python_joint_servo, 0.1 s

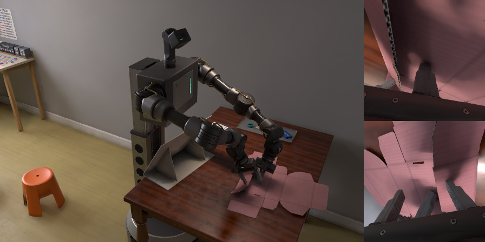R joints 85 14 -116 94 -48 -33 69, 587 -76 66, 48 13 -87, -87 -6 -49, 79. L joints 71 -8 -101 22 -60 31 41, 603 -19 18, -13 -51 -85, 98 6 -19, 0. Torso joints 749. Base. Camera 921 -1431 1184, -42 76 -50, 87 49 1
right.servo_j([1.475, 0.250, -2.018, 1.645, -0.843, -0.582, 1.200])
right.gripper.move(0.079)
left.servo_j([1.242, -0.133, -1.759, 0.379, -1.040, 0.543, 0.711])
left.gripper.move(0.000)
torso.move(0.749)
base.move(0.000, 0.000, 0.000)

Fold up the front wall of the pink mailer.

right.servo_j([1.446, 0.245, -2.033, 1.604, -0.793, -0.593, 1.153])
right.gripper.move(0.080)
left.servo_j([1.239, -0.164, -1.863, 0.333, -1.001, 0.636, 0.755])
torso.move(0.748)
